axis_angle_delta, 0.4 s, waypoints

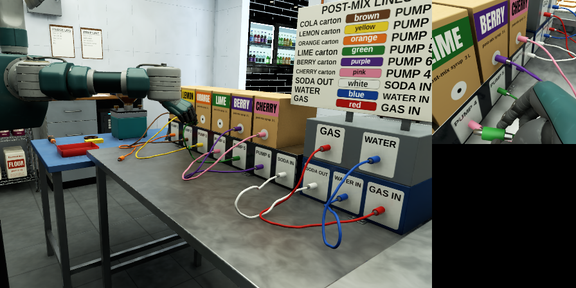R 598 -198 996, 60 4 -80, 7 -100 0, 4, tips 14 33 125, 16 60 126, 6 45 63, -11 43 56, -22 42 51. Base. Camera -219 -1124 1195, 70 68 -23, 70 -71 3

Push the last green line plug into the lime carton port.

position: 4.8 -4.0 -0.3; rotation: -0.01 0.00 -1.00 12.8; gripper: 0.0; thumb: 0.3 1.8 -0.5; index: 0.3 -1.8 -0.6; middle: 0.0 0.0 0.0; ring: 0.0 0.0 0.0; little: 0.1 0.0 0.1
base: 0.0 0.0 0.1
